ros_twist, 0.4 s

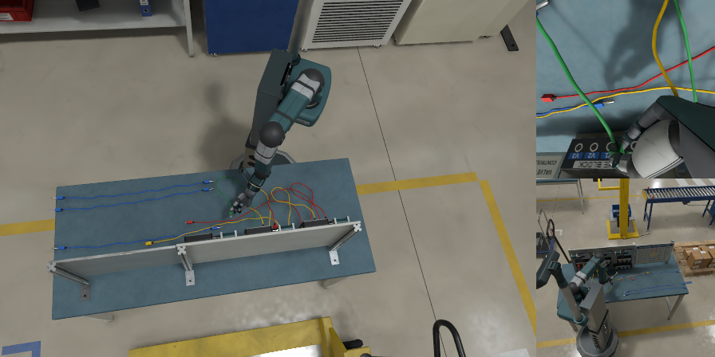R -96 -527 1013, -46 -88 4, 28 -20 -94, 1, tips 16 35 124, 16 57 125, 7 45 62. Base. Camera 36 -1060 2802, -1 39 -92, 95 30 11

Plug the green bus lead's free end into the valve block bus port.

twist: {linear: {x: 0.037, y: -0.119, z: -0.108}, angular: {x: 0.08, y: 0.33, z: 0.29}}
gripper: {position: 0.000}
thumb: {thumb_x: 0.000, thumb_y: 0.003, thumb_z: -0.003}
index: {index_x: 0.000, index_y: -0.003, index_z: -0.003}
middle: {middle_x: 0.000, middle_y: 0.000, middle_z: 0.000}
cmd_vel: {linear: {x: 0.000, y: 0.000}, angular: {z: 0.000}}
